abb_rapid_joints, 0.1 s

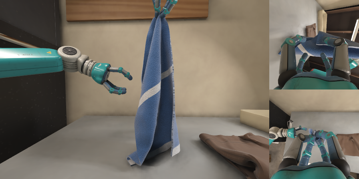R joints 131 52 -78 90 -82 81 24, 502 -79 1271, 65 16 -75, -49 -67 -56, 5, tips 0 -4 120, 13 0 122, 0 14 124, -4 0 127. L joints 73 47 -52 86 -59 47 -6, 553 33 1040, 12 -91 -40, 66 -23 72, 60, tips 0 36 123, 37 0 123, 0 -37 123, -36 0 123. Torso joints 379. Base. Head 0 3. Camera 169 0 1038, 100 0 -5, 0 -100 0
T_ROB_R: MoveAbsJ [131.2,52.2,-77.7,89.9,-82.4,81.4,24.1], vmax, fine, tool0;
T_ROB_R: g_MoveTo 4.7;
T_ROB_R: Set_thumb [0.0,-4.0,120.3];
T_ROB_R: Set_index [13.5,0.0,121.8];
T_ROB_R: Set_middle [0.0,14.1,124.3];
T_ROB_R: Set_ring [-4.3,0.0,127.0];
T_ROB_L: MoveAbsJ [72.7,46.8,-51.9,86.2,-58.5,47.4,-5.8], vmax, fine, tool0;
T_ROB_L: g_MoveTo 59.9;
T_ROB_L: Set_thumb [0.0,36.3,123.3];
T_ROB_L: Set_index [36.8,0.0,123.2];
T_ROB_L: Set_middle [0.0,-37.0,122.8];
T_ROB_L: Set_ring [-36.4,0.0,123.0];
Set_torso [378.5];
Set_base [0.0,0.0,0.0];
Set_head [0.0,2.9];

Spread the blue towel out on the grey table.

T_ROB_R: g_MoveTo 0.1;
T_ROB_R: Set_thumb [0.0,14.7,106.4];
T_ROB_R: Set_index [-16.9,0.0,99.0];
T_ROB_R: Set_middle [0.0,-23.5,94.4];
T_ROB_R: Set_ring [37.5,0.0,90.0];
T_ROB_L: MoveAbsJ [68.1,46.9,-49.9,90.6,-58.3,40.0,-4.9], vmax, fine, tool0;
T_ROB_L: g_MoveTo 47.6;
T_ROB_L: Set_thumb [0.0,31.3,122.3];
T_ROB_L: Set_index [30.1,0.0,122.1];
T_ROB_L: Set_middle [0.0,-30.3,121.8];
T_ROB_L: Set_ring [-29.8,0.0,122.0];
Set_base [0.1,0.0,0.0];
